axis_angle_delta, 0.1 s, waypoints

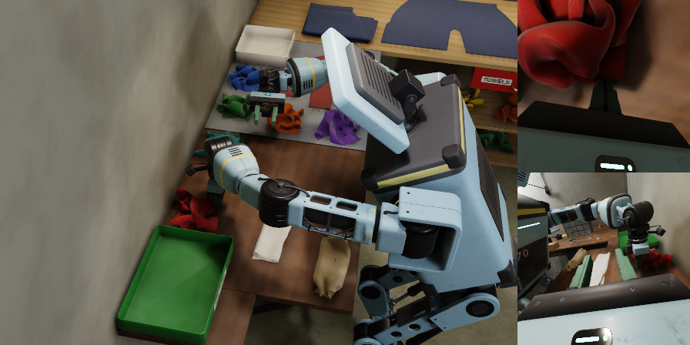R 518 -210 193, -12 99 0, 99 12 1, 42. L 615 -1 14, 1 4 -100, 0 -100 -4, 4. Base. Camera 259 1348 1387, 13 -74 -67, -98 -20 3

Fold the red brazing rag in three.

right position: 0.1 -0.1 0.0; rotation: -0.96 -0.27 -0.05 0.7
left position: 0.0 0.0 -0.4; rotation: -0.06 0.87 -0.49 0.5; gripper: 0.2
base: 0.0 0.0 0.0
